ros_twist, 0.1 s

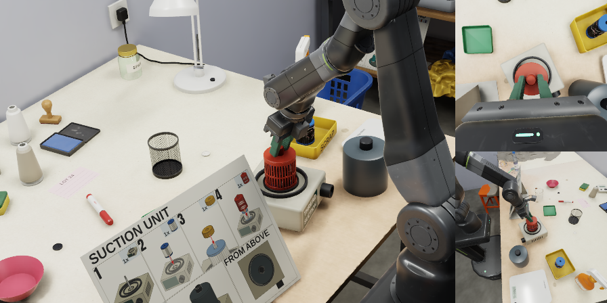R 515 -127 177, 36 -5 -93, -14 -99 0, 26. Camera -373 1040 1157, 56 -62 -56, -78 -63 -8

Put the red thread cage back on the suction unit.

twist: {linear: {x: 0.000, y: 0.000, z: 0.000}, angular: {x: 0.00, y: 0.00, z: 0.00}}
gripper: {position: 0.041}
